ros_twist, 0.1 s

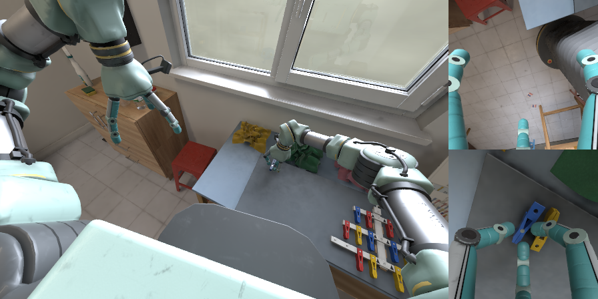R 588 -98 36, 1 4 -100, -24 -97 -4, 25, tips 0 -22 145, 18 10 145, -17 10 145. L 340 300 419, 0 0 -100, 0 -100 0, 142, tips 0 82 147, 71 -41 147, -71 -41 147. Base. Camera 101 23 674, 62 18 -76, 28 -96 0

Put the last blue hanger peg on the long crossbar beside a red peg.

right_twist: {linear: {x: 0.001, y: 0.008, z: -0.002}, angular: {x: 0.00, y: 0.00, z: 0.00}}
right_gripper: {position: 0.023}
right_thumb: {thumb_x: 0.000, thumb_y: 0.000, thumb_z: 0.000}
right_index: {index_x: 0.000, index_y: 0.000, index_z: 0.000}
right_middle: {middle_x: 0.000, middle_y: 0.000, middle_z: 0.000}
left_twist: {linear: {x: 0.000, y: 0.000, z: 0.000}, angular: {x: 0.00, y: 0.00, z: 0.00}}
left_gripper: {position: 0.142}
left_thumb: {thumb_x: 0.000, thumb_y: 0.000, thumb_z: 0.000}
left_index: {index_x: 0.000, index_y: 0.000, index_z: 0.000}
left_middle: {middle_x: 0.000, middle_y: 0.000, middle_z: 0.000}
cmd_vel: {linear: {x: 0.000, y: 0.000}, angular: {z: 0.00}}
